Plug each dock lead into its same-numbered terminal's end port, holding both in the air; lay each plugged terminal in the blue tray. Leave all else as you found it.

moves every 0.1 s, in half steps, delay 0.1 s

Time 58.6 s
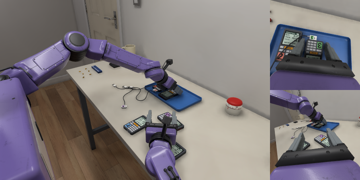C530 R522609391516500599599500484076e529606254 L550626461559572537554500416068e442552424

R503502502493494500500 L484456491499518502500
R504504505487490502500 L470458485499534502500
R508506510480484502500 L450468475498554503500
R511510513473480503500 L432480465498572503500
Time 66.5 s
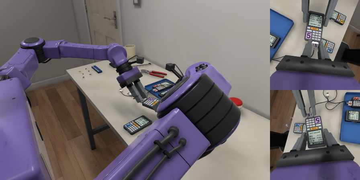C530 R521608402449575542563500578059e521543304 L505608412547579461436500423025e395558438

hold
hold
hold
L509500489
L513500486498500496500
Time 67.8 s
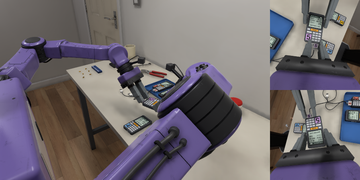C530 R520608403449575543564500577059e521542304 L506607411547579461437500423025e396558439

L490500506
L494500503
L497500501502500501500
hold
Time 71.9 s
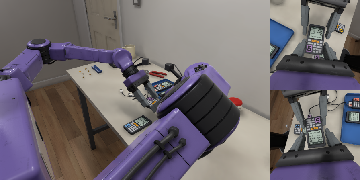C530 R520608403448574542563500578080e521543304 L514608408554572456437500423059e401560439

L498498499
R502500497 L495498501
R510500492 L488498509
R520500482 L479498520
R532500473 L468498535500496500500
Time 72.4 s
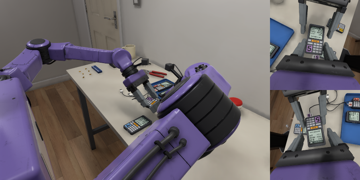C530 R520608403448574543563500578080e521543304 L513608408554572456437500422059e400560439

R542500464 L479500548500484500500
R546498462 L506504557500466500500
R542498464 L550508562500444500500
R537498468 L591512563500424500500
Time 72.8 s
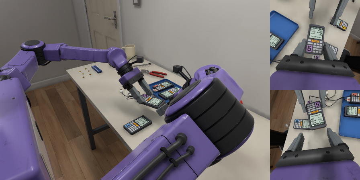C530 R527608397448574543563500577080e524543300 L510608416558572461444500417059e394561439

R531498474 L615512561500412500500
R528496477 L624508557501408498500e615462486
R525496477 L625508555501408498500e630472476
R524496479 L621512555502408497500
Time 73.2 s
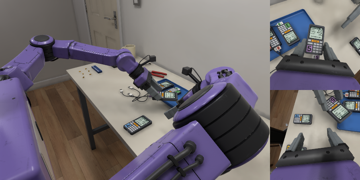C530 R533607392448574543563500578080e526543296 L528611428568573493491499400059e408555438

R523496481 L614518551502412497500
R518498485 L591528539502430497500
R513498489 L564532526502450497500
L534532513502472497500
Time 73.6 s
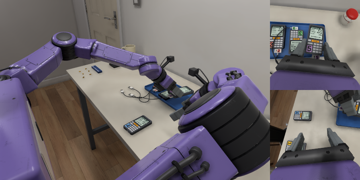C530 R537607389448574543563500578080e527543294 L548615437562573529543500410059e433554430

L513528505
hold
L500508500
hold
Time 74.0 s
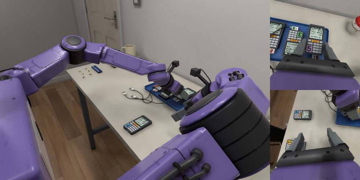C530 R538607388448574543563500577080e527543294 L552620439559572537553500415059e440556427

hold
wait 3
L498502499
L499506497
L499514497
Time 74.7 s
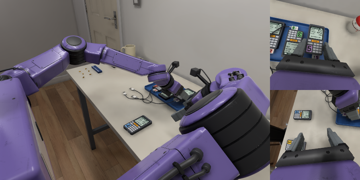C530 R538607388448574543563500578080e527543294 L552621439559572537553500415059e440556427

L501518498
L501522498
L501524498
L500520496
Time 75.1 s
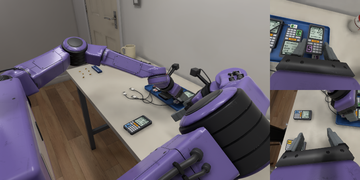C530 R538607388448574543563500578080e527543294 L552624439559572537553500415059e440558427

L501512498
L501506498
hold
hold
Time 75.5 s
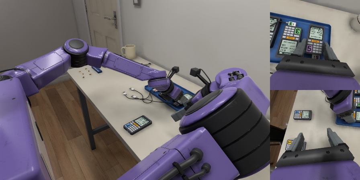C530 R538607388448574543563500578080e527543294 L553626438559572537553500415059e441559427

hold
hold
L500502500500500500510
L500502500500500500509
L500500500
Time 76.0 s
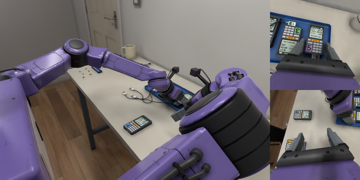C530 R538607388448574543563500578080e527543294 L552627438559572537553500415069e441559427

hold
L500494500
L500488500
L498476499
L495460497
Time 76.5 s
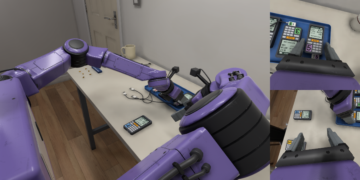C530 R538606388448574543563500578080e527543294 L553626438559572537553500415068e441559427

L482444492
L463432483
L439422474
L414416461
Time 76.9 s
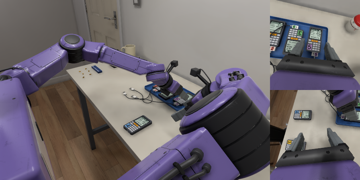C530 R538607388448574543563500578080e527543294 L550617437559571537553500415068e437554428

L402418454
L402426454
L418440461
L440458472
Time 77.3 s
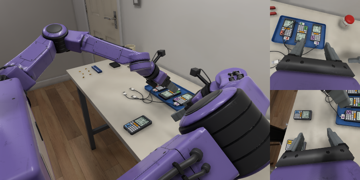C530 R538606388448574543563500578080e527543294 L534602429560571537553499415068e422544432

L463476483
L483490493
hold
hold
